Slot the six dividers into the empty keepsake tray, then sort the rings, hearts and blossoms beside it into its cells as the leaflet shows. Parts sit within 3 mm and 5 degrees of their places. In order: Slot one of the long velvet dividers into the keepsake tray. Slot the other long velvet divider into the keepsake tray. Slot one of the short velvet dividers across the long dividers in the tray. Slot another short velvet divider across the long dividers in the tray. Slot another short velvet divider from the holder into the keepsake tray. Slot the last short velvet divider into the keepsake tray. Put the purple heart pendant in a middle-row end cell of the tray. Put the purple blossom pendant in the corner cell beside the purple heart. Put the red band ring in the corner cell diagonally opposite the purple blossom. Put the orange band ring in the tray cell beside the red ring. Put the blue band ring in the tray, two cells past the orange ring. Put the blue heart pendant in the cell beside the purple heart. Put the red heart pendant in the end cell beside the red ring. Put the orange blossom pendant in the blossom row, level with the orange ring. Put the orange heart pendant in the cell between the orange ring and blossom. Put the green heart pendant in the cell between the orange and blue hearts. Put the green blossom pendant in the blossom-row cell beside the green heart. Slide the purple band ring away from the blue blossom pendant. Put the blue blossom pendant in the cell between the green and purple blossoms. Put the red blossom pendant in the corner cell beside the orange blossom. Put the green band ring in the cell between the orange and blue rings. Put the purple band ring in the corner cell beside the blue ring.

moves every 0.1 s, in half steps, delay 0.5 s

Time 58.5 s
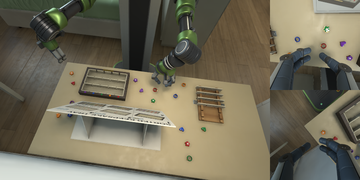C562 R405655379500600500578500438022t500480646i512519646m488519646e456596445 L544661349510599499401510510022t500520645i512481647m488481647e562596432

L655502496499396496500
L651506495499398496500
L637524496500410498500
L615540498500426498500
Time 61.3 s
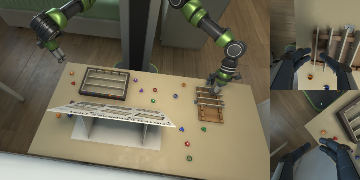C562 R405655379500600500578500438022t500480646i512519646m488519646e456596445 L608672350501599511487511401022t500520646i512481647m488481647e557597428

L500514502t500494500i500506500m500505500
Lt500494500i500505500m500505500
Lt500494500i500506500m500505500
L500500502t500494500i500506500m500505500
Lt500497500i500506500m500505500
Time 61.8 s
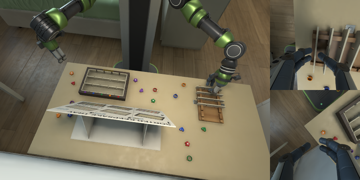C562 R405655379500600500578500438022t500480646i512519646m488519646e456596445 L608673350501599510488510401014t500516646i512485647m488485647e557597428

Lt500495498i500504498m500503499
Lt500488493i500509495m500509496
Lt500480489i500515492m500514493
Lt500479488i500517492m500516492
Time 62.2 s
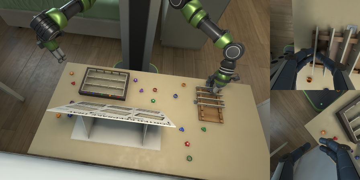C562 R405655379500600500578500438022t500480646i512519646m488519646e456596445 L608675350501600510488510401003t500509646i512490647m488490647e557597428

Li500517492
hold
hold
L500492502
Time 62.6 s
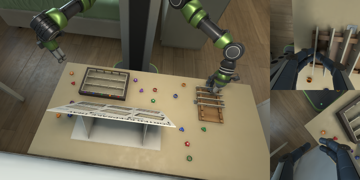C562 R405655379500600500578500438022t500480646i512519646m488519646e456596445 L608675350501600510488510401000t500508645i512492647m488491647e557597428

L500484502
L500462502
L492442502500502500500
L457432502500516500500
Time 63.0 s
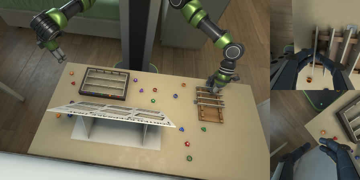C562 R405655379500600501578500438022t500480646i512519646m488519646e456596445 L608675350501600510488510401000t500507645i512492647m488492647e557597428

L415436504500530502500
L374456505502544501500
L351476506503552503500
L339492507503558503500
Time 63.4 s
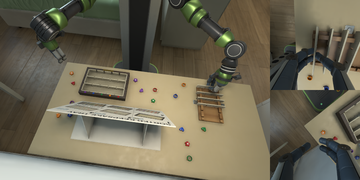C562 R405655379500600501578500438022t500480646i512519646m488519646e456596445 L608671350501600510488510401000t500507645i512492647m488492647e557597428

L335498508501560504500
L335502506501560504500
L335502506501558504500
L335502506503558503500
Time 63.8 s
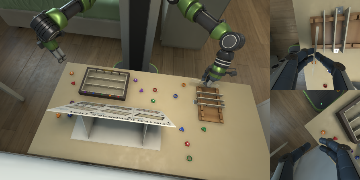C562 R405655379500600501578500438022t500480646i512519646m488519646e456596445 L592661351503599510469511405000t500507645i512492647m488492647e554596435

L335500506503558503500
L335500506503560505500
L335500506503560505500
L333500507503560503500t500481490m500517492
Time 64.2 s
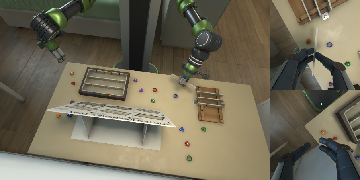C562 R405655379500600501578500438022t500480646i512519646m488519646e456596445 L564661352506599510437512423000t500507645i512492647m488492647e557594444

L333500507503558503500
L333500507503558503500
L335502506503558503500
L347506505503554503500
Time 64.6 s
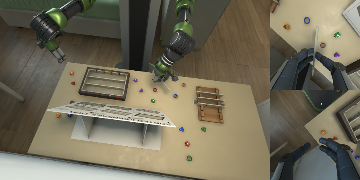C562 R405655379500600501578500438022t500480646i512519646m488519646e456596445 L535661353509599509414513450000t500507645i512492647m488492647e565595441

L366512505503548503500
L404522504503534503500
L441528504500522502500
L474524502500510502500
